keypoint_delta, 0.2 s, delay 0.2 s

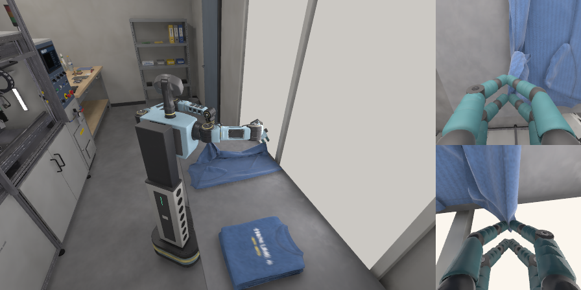R 395 876 1365, 50 83 26, -26 -14 95, 0, tips 18 -6 131, 19 9 131, -19 6 132, -19 -4 132. L -45 807 1287, 4 100 4, 16 4 -99, 0, tips 19 2 131, 19 -7 133, -19 -7 132, -19 7 132. Base. Camera 1810, 0 56 83, 100 -1 0

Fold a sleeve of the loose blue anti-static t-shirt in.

R499502505500501500500501500t500528480i500460468m500460466r500541463 L499504508499501499499501499t499471479i500542465m500542464r500458464 B500500500
